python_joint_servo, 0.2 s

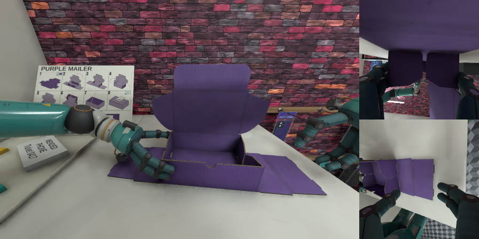R joints 60 81 -63 95 -61 61 -72, 448 -294 71, 2 53 -85, -2 -85 -53, 76, tips 0 -47 145, 12 45 147, -12 46 146. L joints 54 53 -63 87 -38 44 -2, 457 50 46, -1 -93 -37, 100 -2 1, 126, tips 0 83 141, 12 -64 147, -12 -64 149. Torso joints 479. Base. Camera 200 6 250, 92 6 -39, 7 -100 0
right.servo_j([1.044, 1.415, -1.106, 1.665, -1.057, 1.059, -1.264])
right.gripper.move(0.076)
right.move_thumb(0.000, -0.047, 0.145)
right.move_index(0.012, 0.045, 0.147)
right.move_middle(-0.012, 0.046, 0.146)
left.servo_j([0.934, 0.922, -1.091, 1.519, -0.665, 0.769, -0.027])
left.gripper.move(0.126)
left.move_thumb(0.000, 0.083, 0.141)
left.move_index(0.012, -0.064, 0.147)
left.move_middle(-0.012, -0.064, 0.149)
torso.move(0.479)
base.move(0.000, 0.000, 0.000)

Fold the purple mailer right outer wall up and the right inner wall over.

right.servo_j([1.045, 1.406, -1.108, 1.642, -1.052, 1.075, -1.270])
right.move_thumb(0.000, -0.048, 0.146)
right.move_index(0.012, 0.046, 0.147)
left.servo_j([0.936, 0.914, -1.100, 1.503, -0.667, 0.774, -0.021])
left.gripper.move(0.114)
left.move_thumb(0.000, 0.061, 0.149)
left.move_index(0.012, -0.029, 0.148)
left.move_middle(-0.012, -0.051, 0.152)
